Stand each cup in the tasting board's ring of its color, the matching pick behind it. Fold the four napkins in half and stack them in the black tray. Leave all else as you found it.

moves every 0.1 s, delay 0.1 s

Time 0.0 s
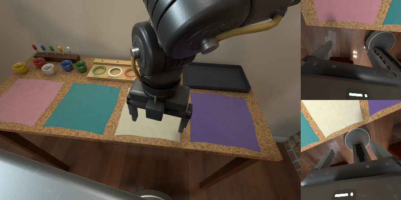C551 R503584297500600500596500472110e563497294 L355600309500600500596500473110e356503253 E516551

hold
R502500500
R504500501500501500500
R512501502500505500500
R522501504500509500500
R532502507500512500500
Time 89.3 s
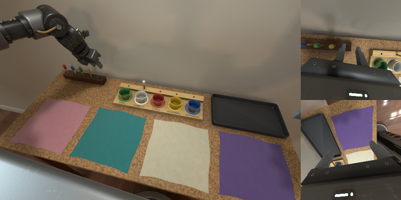C551 R601592291500600500473500404110e641508246 L428620404515591539593500465031e381547329 E516551

L469508509500497500500
L483514505500498500500
L493520502
L499523500
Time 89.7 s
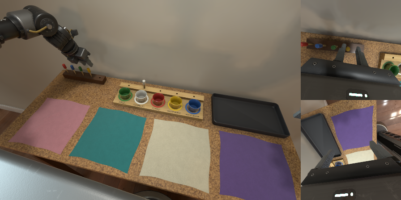C551 R601591291500600500473500404110e641508246 L416622409514591540595500468031e379547328 E516551

L501522500
L501519500
L500515500
L500508500
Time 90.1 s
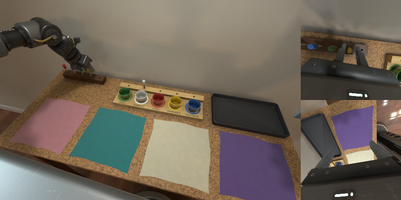C551 R601591291500600500473500404110e640508246 L416632409513591540595500469031e379552328 E516551

hold
hold
hold
hold
L500499500500500500496
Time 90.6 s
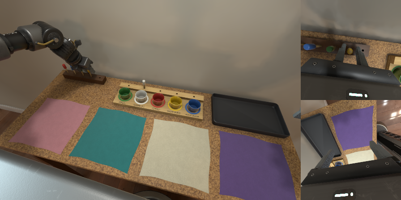C551 R601591291500600500473500404110e640508246 L416634409513591540595500469031e379553328 E516551

hold
hold
L500500500500500500496
hold
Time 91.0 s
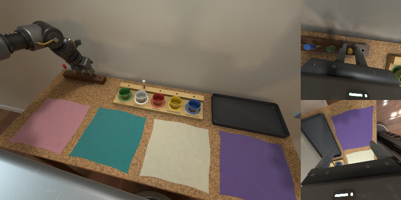C551 R601591291500600500473500404110e641508246 L416634409513591540595500469023e379553328 E516551

L500500500500500500496
hold
L500500500500500500496
hold
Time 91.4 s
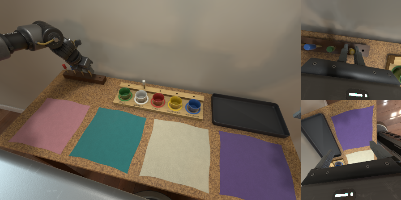C551 R601591291500600500473500404110e641508246 L416634409513591540595500469015e379553328 E516551

L500500499500500500496
hold
L500500500500500500496
hold
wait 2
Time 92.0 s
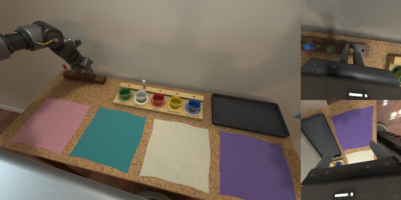C551 R601591291500600500473500404110e641508246 L416634409513591540595500469014e379553328 E516551

L500496500
L500491500
L500485500
L500482499
L500480499
